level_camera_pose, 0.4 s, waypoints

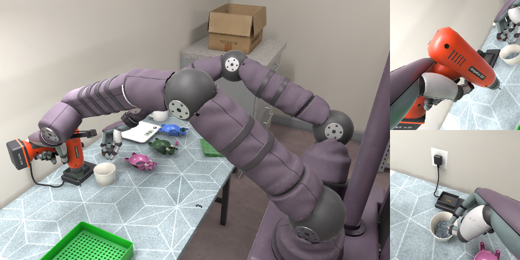R -310 721 1051, -16 90 -41, -91 3 42, 0, tips 15 35 139, 16 47 140, 7 35 73, -9 34 63, -22 33 57. L -412 588 803, -23 97 3, 55 16 -82, 0, tips 53 -51 126, 18 -24 103, 5 -26 73, -8 -23 67, -19 -21 73. Camera 1505, 1 50 87, 100 -2 0
R423680513484590459409503542000t500500500i500500500m500500500r500500500l500500500 L397647451477597503555516418000t500500500i500500500m500500500r500500500l500500500

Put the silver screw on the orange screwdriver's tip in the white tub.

R429680512489598481427505568000t500503499i500497499l500500501 L394643441478598503551514415000t515497493m499495499r499495498l500501492
